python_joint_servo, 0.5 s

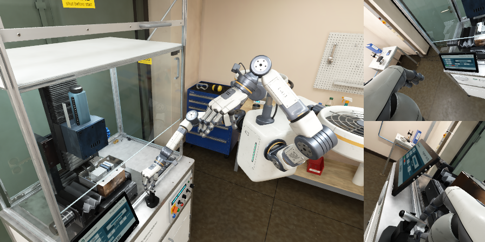R joints 73 46 -109 76 61 1 35, 570 -155 67, 23 30 -93, 86 38 34, 10, tips 15 28 124, 16 61 125, 6 45 63, -10 42 56, -22 42 51. L joints 156 42 -98 81 110 -105 41, 370 186 601, 0 0 -100, -100 0 0, 96, tips 15 12 123, 21 -106 124, 4 -106 125, -13 -107 122, -28 -104 102. Torso joints 802. Camera 662 740 938, -26 -85 -45, -96 28 2
right.servo_j([1.269, 0.807, -1.904, 1.322, 1.069, 0.018, 0.608])
right.gripper.move(0.010)
right.move_thumb(0.015, 0.028, 0.124)
right.move_index(0.016, 0.061, 0.125)
right.move_middle(0.006, 0.045, 0.063)
right.move_ring(-0.010, 0.042, 0.056)
right.move_little(-0.022, 0.042, 0.051)
left.servo_j([2.725, 0.725, -1.702, 1.415, 1.918, -1.833, 0.714])
left.gripper.move(0.096)
left.move_thumb(0.015, 0.012, 0.123)
left.move_index(0.021, -0.106, 0.124)
left.move_middle(0.004, -0.106, 0.125)
left.move_ring(-0.013, -0.107, 0.122)
left.move_little(-0.028, -0.104, 0.102)
torso.move(0.802)

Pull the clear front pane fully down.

right.servo_j([1.266, 0.807, -1.903, 1.321, 1.069, 0.022, 0.608])
right.gripper.move(0.018)
right.move_thumb(0.013, 0.024, 0.124)
right.move_index(0.018, 0.071, 0.125)
right.move_little(-0.021, 0.041, 0.052)
